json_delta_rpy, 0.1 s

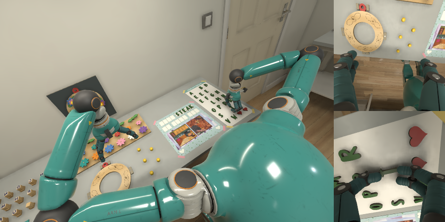R 366 -328 4, -1 -1 -100, -97 24 1, 27, tips 0 -23 129, 12 22 131, -12 20 130. L 385 339 235, 0 -1 -100, 0 -100 1, 126, tips 0 75 145, 12 -74 147, -12 -74 147. Base. Camera -43 298 717, 66 -30 -69, -55 -82 -17

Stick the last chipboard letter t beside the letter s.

{"right": {"position": {"x": 5.1, "y": 7.8, "z": 4.1}, "grip": 0.19}}
